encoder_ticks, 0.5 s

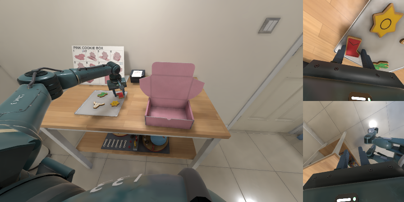R joints 86 90 -66 125 106 -103 -52, 314 -364 172, 1 9 -100, -100 1 -1, 30. L joints 87 50 -97 63 83 -74 56, 591 429 18, 16 13 -98, -65 76 0, 46. Torso joints 307. Base. Head 19 40. Camera 110 27 444, 73 24 -64, 32 -95 0
3028,3068,1301,3467,3252,877,1460,30,3041,2613,940,2770,2989,1206,2690,46,307,0,0,2048,2259,2504

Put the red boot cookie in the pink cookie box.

3027,3070,1299,3469,3250,880,1459,30,3139,2678,947,3008,2987,1100,2804,44,309,0,0,2048,2259,2504
